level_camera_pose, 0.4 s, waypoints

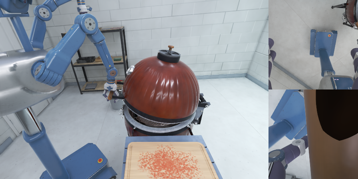R -234 564 850, -22 97 -2, 97 22 -3, 38, tips 0 -11 145, 12 44 146, -12 43 146. L -413 63 1253, 0 100 0, 68 0 -74, 126, tips 0 75 145, 12 -74 147, -12 -74 147. Camera 1522, -4 50 87, 100 8 0
R441641462478597498597522497038t500500500i500500500m500500500 L397516563500600500568500426126t500500500i500500500m500500500

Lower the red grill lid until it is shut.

R438657462475597498597525496029t500506498i500496500m500496500 L396516563500600500568500426126
